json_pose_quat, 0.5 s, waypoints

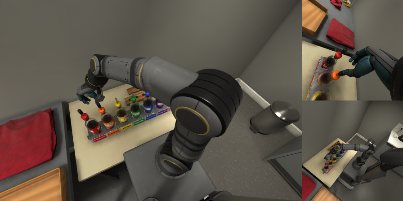R 383 224 280, 0 0 -100, 50 87 0, 25, tips 13 20 105, 18 58 106, 3 58 105. Base. Camera 2 128 733, 51 -24 -83, -43 -90 0
{"arm": {"position": [0.383, 0.224, 0.280], "rotation": [0.002, -0.259, -0.966, 0.001], "gripper": 0.025, "thumb": [0.013, 0.020, 0.105], "index": [0.018, 0.058, 0.106], "middle": [0.003, 0.058, 0.105]}, "base": [0.000, 0.000, 0.000]}

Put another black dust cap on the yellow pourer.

{"arm": {"position": [0.411, 0.185, 0.289], "rotation": [0.001, -0.262, -0.965, -0.003], "gripper": 0.036, "thumb": [0.012, 0.015, 0.105], "index": [0.018, 0.063, 0.106], "middle": [0.003, 0.063, 0.105]}}
